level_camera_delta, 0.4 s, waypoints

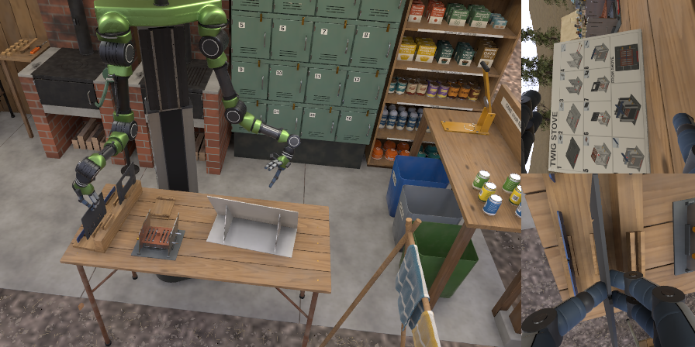R -718 1380 1390, 14 99 -2, 97 -14 -20, 0, tips 0 -8 144, 12 6 147, -12 6 146. L 109 1405 1678, -60 24 -76, 15 97 20, 126, tips 0 75 145, 12 -74 147, -12 -74 147. Base. Camera 1565, 3 64 77, 100 -4 0

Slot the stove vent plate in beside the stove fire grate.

R511432487500473496501t500521487i500480490m500483491 L500500500 B500500500
